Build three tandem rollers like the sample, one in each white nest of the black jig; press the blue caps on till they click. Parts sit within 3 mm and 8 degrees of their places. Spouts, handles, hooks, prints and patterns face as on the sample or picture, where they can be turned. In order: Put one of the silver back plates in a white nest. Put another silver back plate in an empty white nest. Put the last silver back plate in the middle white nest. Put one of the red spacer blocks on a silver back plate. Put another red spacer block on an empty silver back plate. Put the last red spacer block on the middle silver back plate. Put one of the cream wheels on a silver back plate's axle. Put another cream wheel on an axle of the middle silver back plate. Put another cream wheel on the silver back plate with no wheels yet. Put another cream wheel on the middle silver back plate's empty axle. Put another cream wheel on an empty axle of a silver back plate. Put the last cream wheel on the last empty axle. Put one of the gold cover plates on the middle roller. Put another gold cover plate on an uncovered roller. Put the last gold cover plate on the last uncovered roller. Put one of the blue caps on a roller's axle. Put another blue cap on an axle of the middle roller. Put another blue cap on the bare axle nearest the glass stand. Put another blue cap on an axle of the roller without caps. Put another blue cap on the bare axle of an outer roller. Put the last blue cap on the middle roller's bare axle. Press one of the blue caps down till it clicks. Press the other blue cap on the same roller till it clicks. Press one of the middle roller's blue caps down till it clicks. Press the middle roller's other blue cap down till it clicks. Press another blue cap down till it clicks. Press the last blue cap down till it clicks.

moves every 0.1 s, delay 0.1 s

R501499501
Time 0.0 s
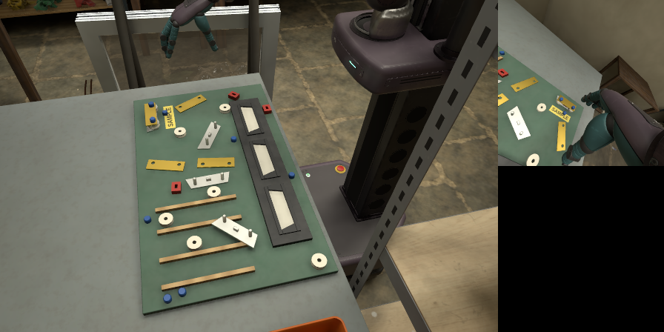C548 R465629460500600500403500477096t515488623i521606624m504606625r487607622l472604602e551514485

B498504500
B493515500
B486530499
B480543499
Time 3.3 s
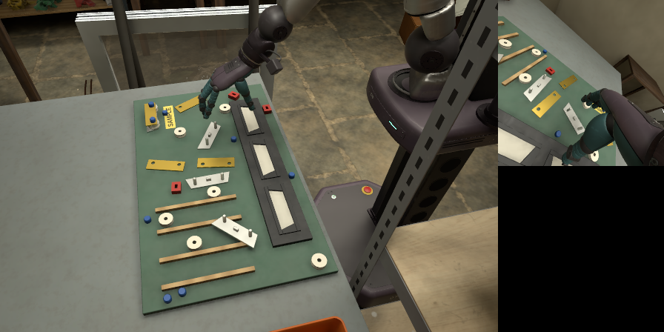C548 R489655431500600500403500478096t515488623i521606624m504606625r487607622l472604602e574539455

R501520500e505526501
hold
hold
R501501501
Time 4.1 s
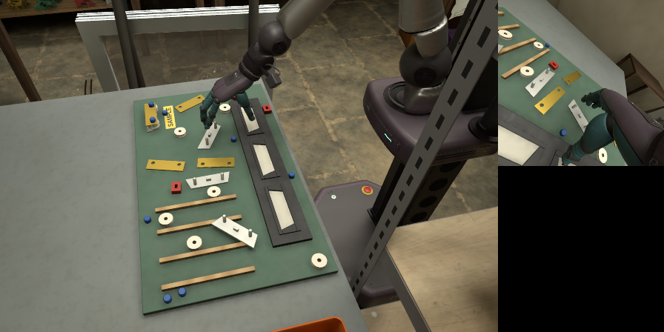C548 R489662431500600500403500478096t515488623i521606624m504606625r487607622l472604602e575547455

R501499501
hold
Re505505501
Re508509501
R500499500e512513502
Re514515502
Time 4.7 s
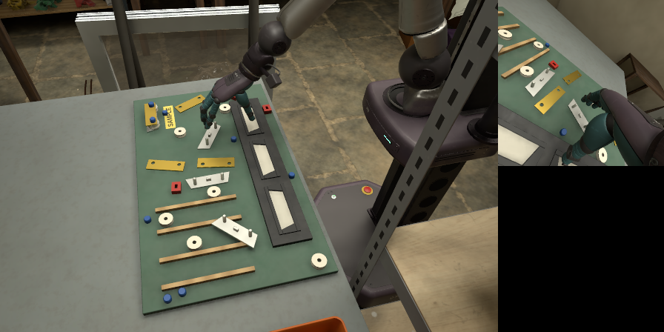C548 R489662431500600500403500478096t515488623i521606624m504606625r487607622l472604602e577548455

Re516517502
Re518519501
R501499501e518521500
Re519522499
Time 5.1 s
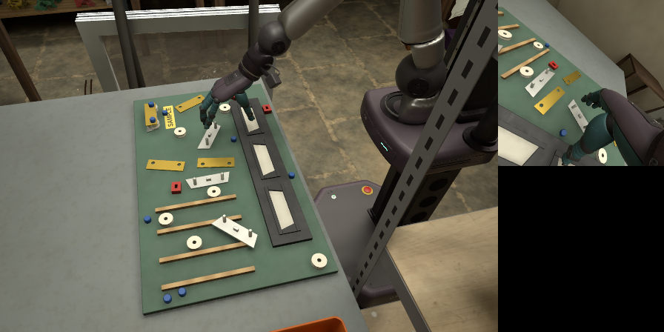C548 R489662431500600500403500478096t515488623i521606624m504606625r487607622l472604602e581554456

Re518523499
Re517523498
Re516522497
Re514521497
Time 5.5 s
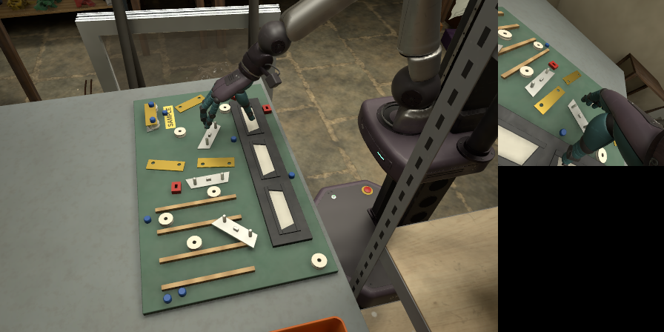C548 R489662431500600500403500478096t515488623i521606624m504606625r487607622l472604602e587561455

R501500500e512518497
Re509515497
hold
Re504508499
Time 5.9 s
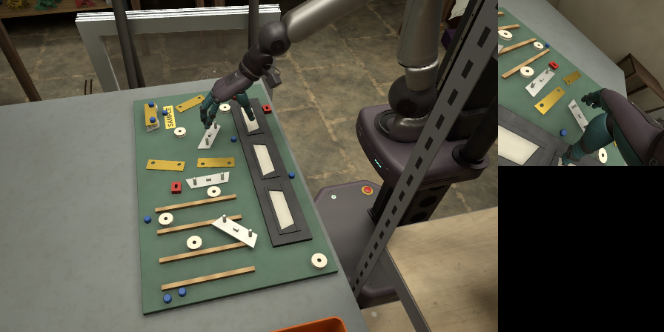C548 R489662431500600500403500478096t515488623i521606624m504606625r487607622l472604602e591567454

hold
hold
hold
hold
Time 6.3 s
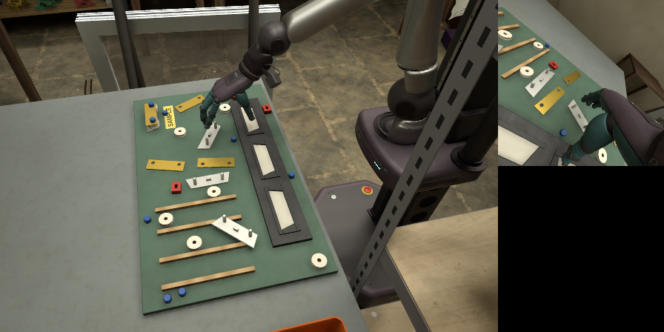C548 R489662431500600500403500478096t515488623i521606624m504606625r487607622l472604602e592569454

hold
Ri499500500m500495500r500499500
Ri497500500m500471496r500482501l500495503
Ri495500500m501446477r501452490l503467506
Ri495500500m502446460r502437461l507440489
R501500501m502467455r502455449l507442460
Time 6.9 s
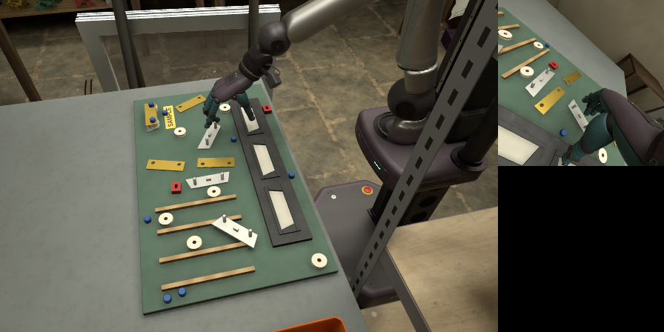C548 R489662431500600500403500478081t515488623i517605624m505564613r488573619l474584609e592569454

Rm501489470r502481459l502469454
Rr501497482l501494468
Rr500499496l501500491
Rr500500495l501500496
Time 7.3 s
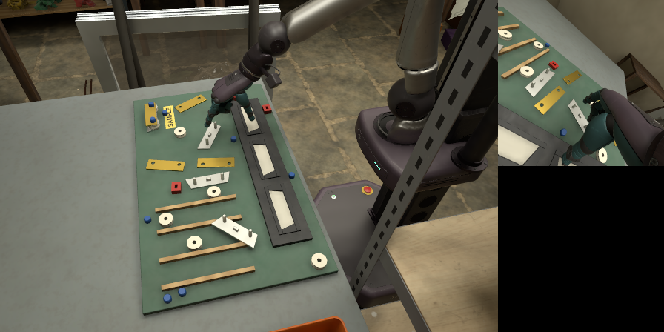C548 R489662431500600500403500478072t515488623i515605624m506544575r490540571l478539562e592569454

R501500497500501500500t500505501i500493501
R502499491500503500500i500493502
R503499478500507500500t500506501
R505499464500512500500t500505501i500495501m500500499r500500499l500500499
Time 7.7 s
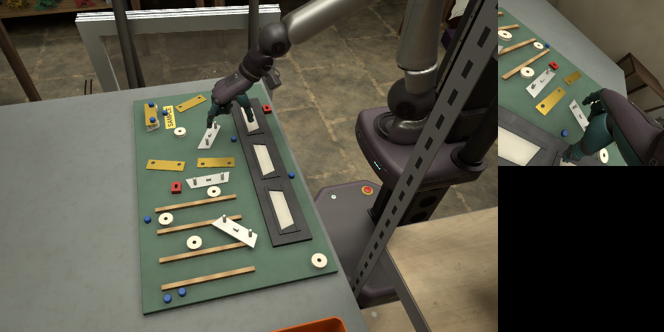C548 R489662430500600500402500479064t515492624i515599625m506544575r490540566l479539560e592569454

R507500449500516500500t500502500i500499500
R509499438499519501500
R509499432499522501500
R509498429499523501500l500500501
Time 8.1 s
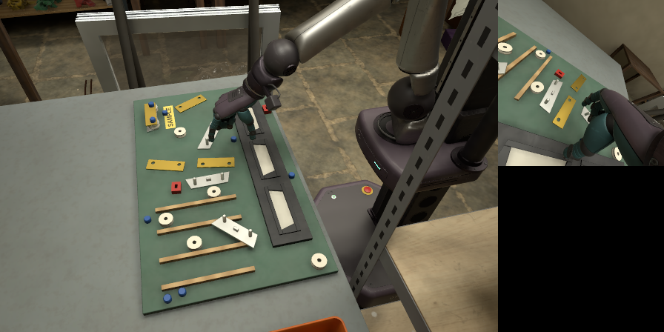C548 R491662414501600500400501496060t515495624i515598625m506544574r490540566l479539559e592568447

R509499428500524501500
R509499428500523501500
R510499428499523501500
R510499428499523501500
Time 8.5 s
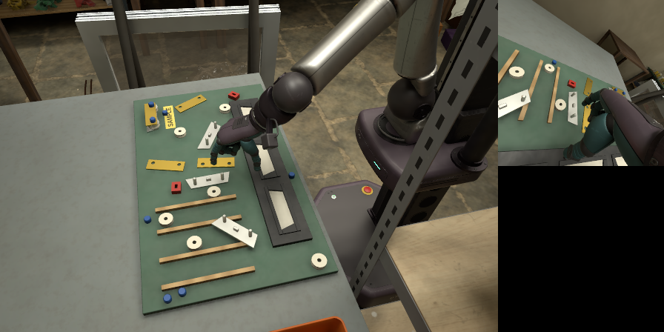C548 R494662391500600500402500521061t515495624i515598625m506544574r490540566l478539560e585570439

R510502431499523501500
R509507434500522501500e466524455
R508513445500518501500
R507517458500514500500
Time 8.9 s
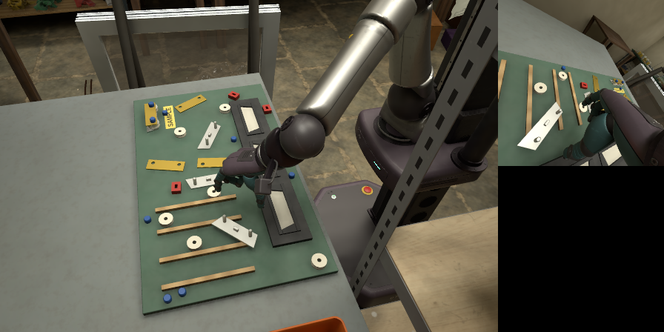C548 R497663369499600500410499544061t515495624i515598625m506544574r490540566l478539560e575576426

R504515474499509500500
hold
R501504496
hold
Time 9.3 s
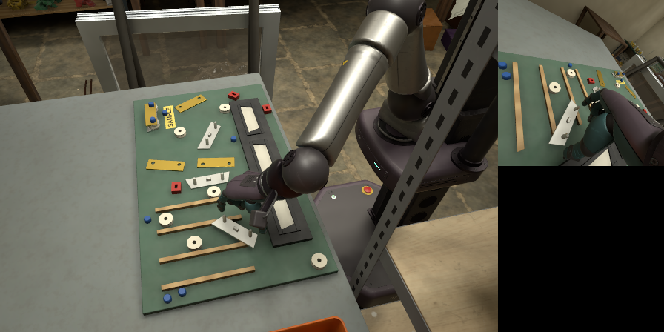C548 R498668360499600499415500553061t515495624i515598625m506544574r490540566l478539560e569581416

hold
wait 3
R501498502
hold
hold
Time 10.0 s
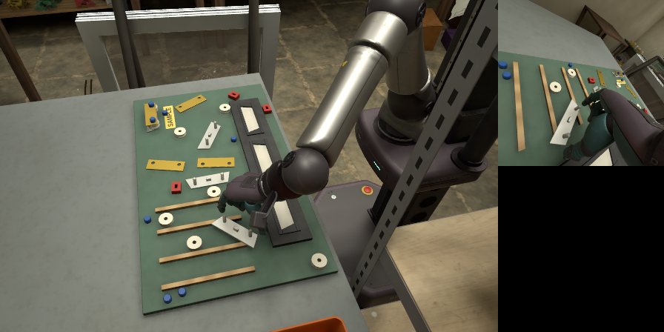C548 R498668360499600499415500553061t515495624i515598625m506544574r490540566l478539560e569582416

R501499502
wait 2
R497502501501500500500
R494505501
R493510501501501499500
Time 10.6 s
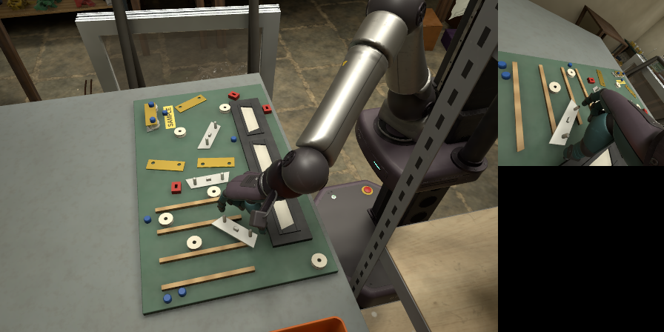C548 R498668360499600499415500553061t515495624i515598625m506544574r490540566l478539560e569581416

R494513501
R497513501
R499511501500500500500
hold
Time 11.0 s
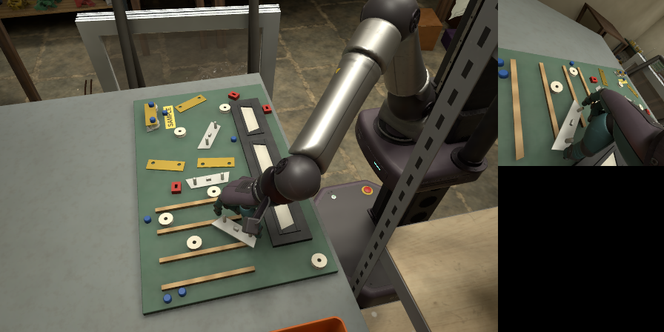C548 R495672360500600500416500554061t515495624i515598625m506544574r490540566l478539560e566584414

R501503501
hold
hold
hold
Rt500506500i500495500
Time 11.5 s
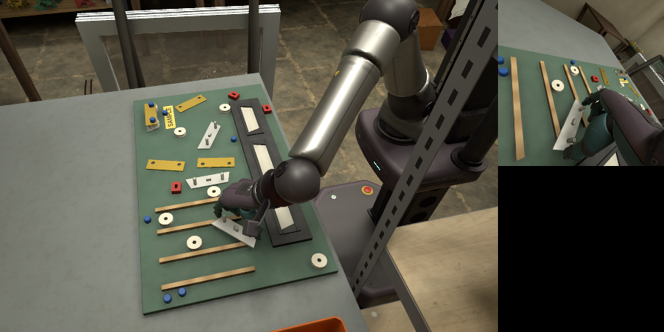C548 R496674360500600500416500554056t515498624i515595626m506544574r490540566l478539560e566584414

hold
Rt500506500i500495500
Rt500506500i500496500
Rt500506500i500495500
Rt500506500
Rt500503500i500497500
Rt500507501i500493501m500500498r500501498l501500498
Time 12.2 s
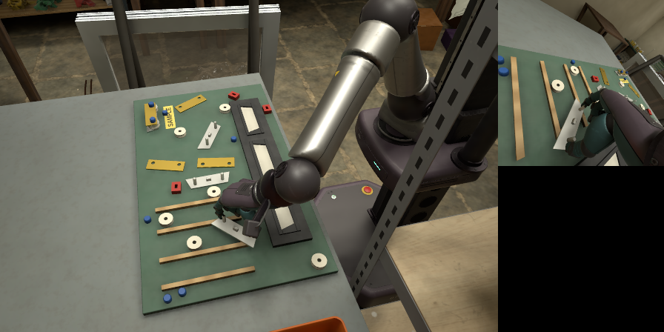C548 R496674360500600500416500554048t515504624i515591625m506544574r490540566l478539560e566584414

Rt500509501i500491501m500500497r500500497
R500497501t500510500i500490500l501500497
R500495501t500510500m501500497r500500497l501500497
R501492501m501500497r500500497
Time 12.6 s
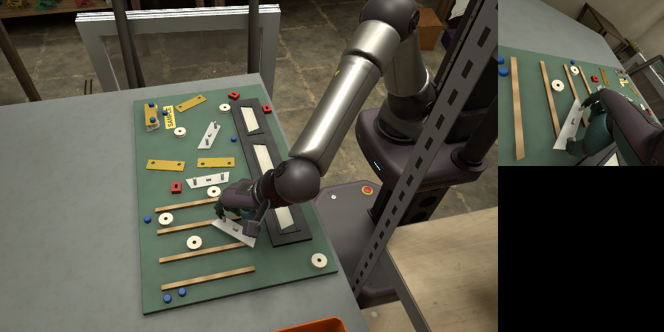C548 R495674360500600500416500554047t515504625i515590625m506544571r490540563l479539557e566584414

R502489502500501500500m500500497r500500497l500500498
R506489504500504500500i501491501m500500497r500500497l500500498
R511492506500509500500
R518495510500514500500m500500497r500501497l500501498
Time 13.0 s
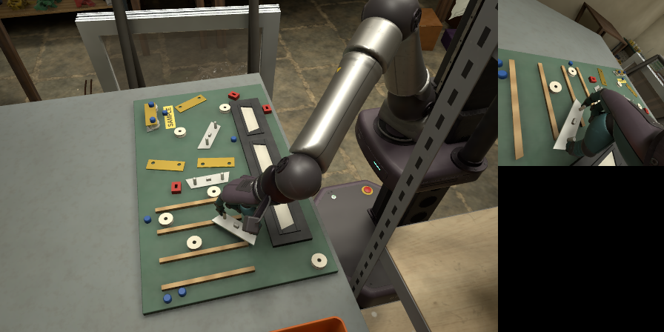C548 R496671361500600500417500556047t515505624i515590625m506544567r490540559l479539554e567583414

R524498513500519500500
R528499516500523500500m500500497l500501498
R530499517500524500500
R531499517500525500500m500501498r499501499l500501499
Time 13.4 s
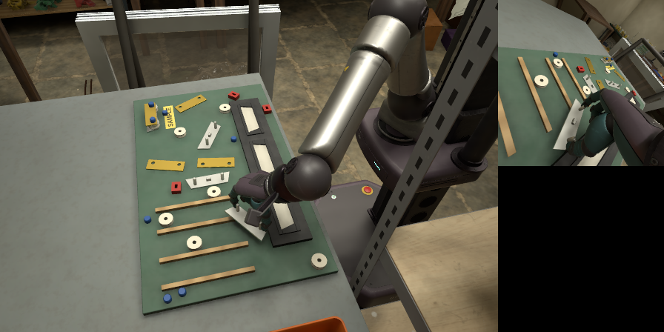C548 R503670364500600500430500571047t515505624i515590626m506544564r490541557l479540552e569582414

R531499517500525500500
R531499518501525500500
R530499518501525500500r500502499l500501499
R529499517501524500500e502498502
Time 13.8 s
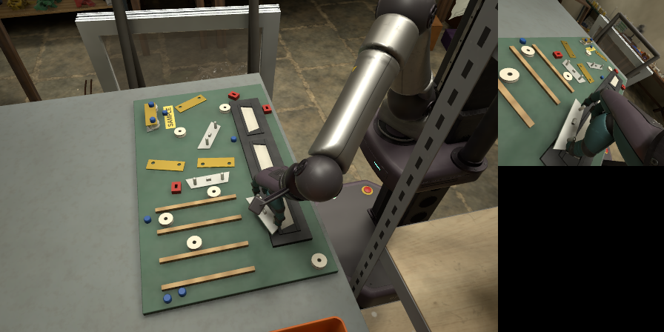C548 R513670370499600500452499588048t515505624i515590626m506545563r490542557l478541552e572581414

R526499515500522499500
R521499512500517499500
R515499508500512499500
R509499505
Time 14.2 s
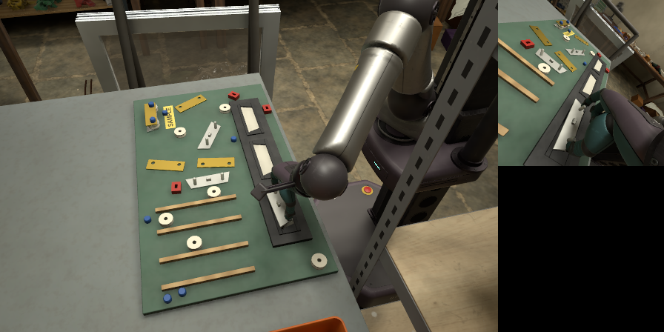C548 R521670374500600501473499596048t515505624i515590626m506545563r490543556l478542551e573580415

hold
R502499502500501500500
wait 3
R501500501499500502500
R501502501498500506500
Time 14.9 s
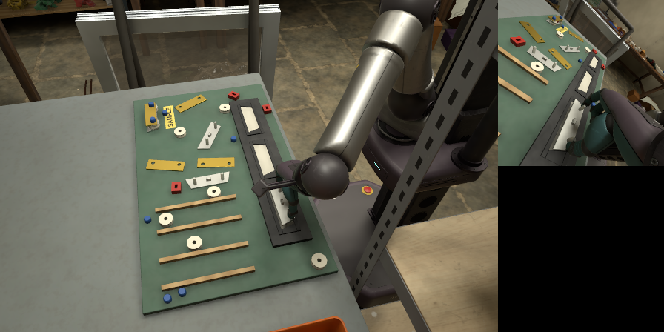C548 R522670375500600501477499597048t515505624i515590626m506545563r490543556l478542551e574580415

R502503501497500510500
R503504500497501513500
R503504500497501512500
R502505501498501509500
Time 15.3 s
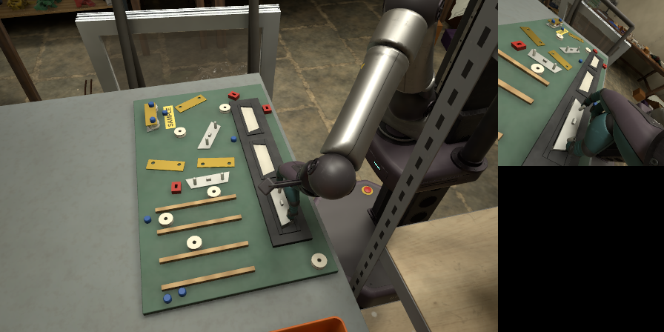C548 R522671374492600498478500597048t515505624i515590626m506545563r490543556l478542551e576578415

R502505501
hold
R502502501
R503501502
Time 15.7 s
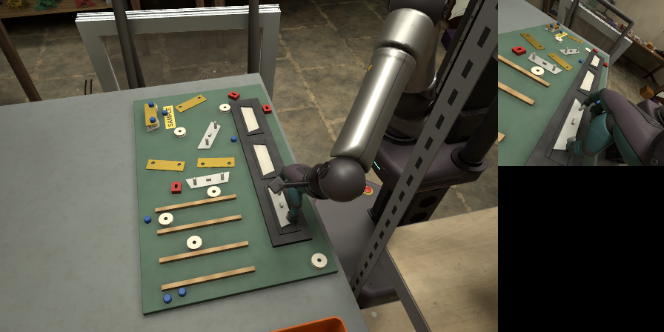C548 R523673374484599497478499598048t515505624i515590626m506545563r490543556l478542551e578578415

R503501502t502510500
R502500502500500498500
R501500501501500496500
R499500501501500493500
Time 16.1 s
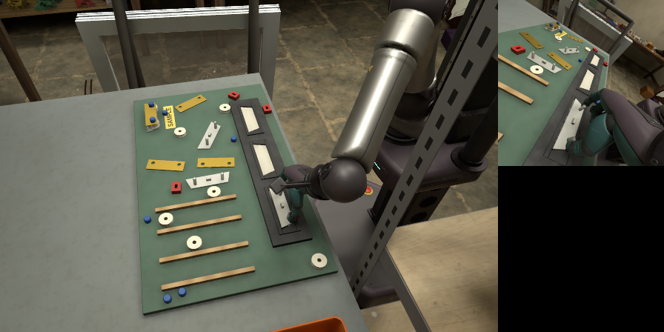C548 R523673374484599497478500598047t516505624i515590626m506545563r490543556l478542551e578578415

R498501500502500491500
R497502500502499490500
R498503500502500492500
R498504501
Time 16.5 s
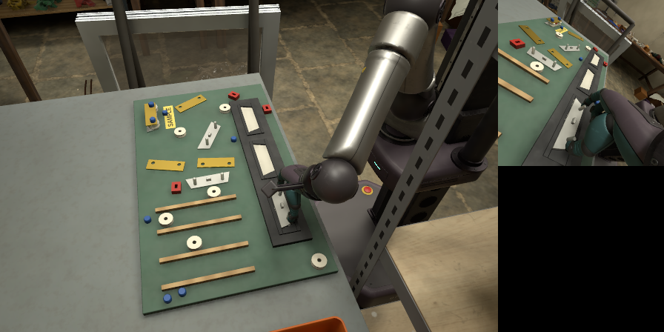C548 R523674374493600499478499598047t516505624i515590626m506545563r490543556l478542551e575579414

R499504501
R501499501500500500500
R501499501
hold
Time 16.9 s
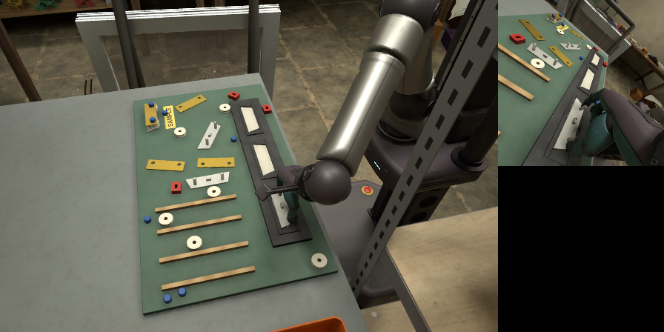C548 R523674374497600500478499598047t515505624i515590626m506545563r490543556l478542551e574580414

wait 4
R500499501t500509500
R500499501500500499500
R501498502
R503498502
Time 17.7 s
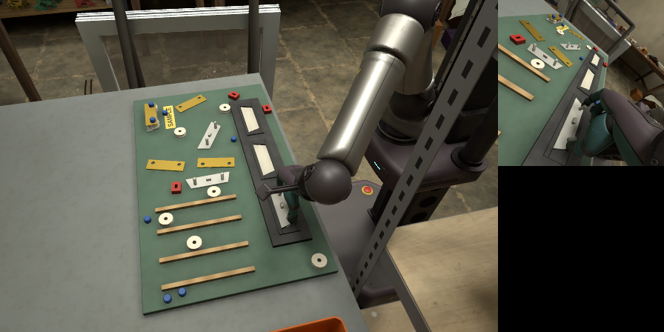C548 R523674374497600500478499598047t515505624i515590626m506545563r490543556l478542551e574580414

hold
R504500502
hold
R502502501
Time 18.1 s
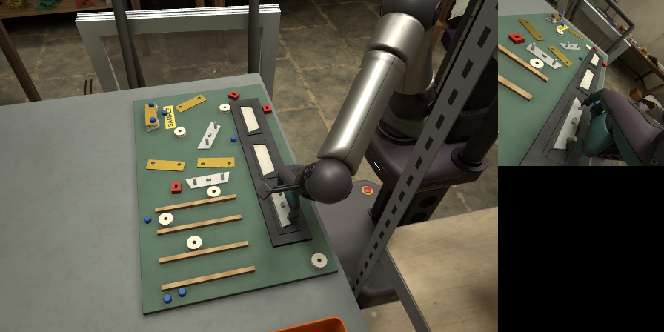C548 R523674375497600500478499598047t515505624i515590626m506545563r490543556l478542551e574580414

R500502501t501509500i500492500
R498503500t502508500i500492500
Rt502508500
Rt502507500i501492500
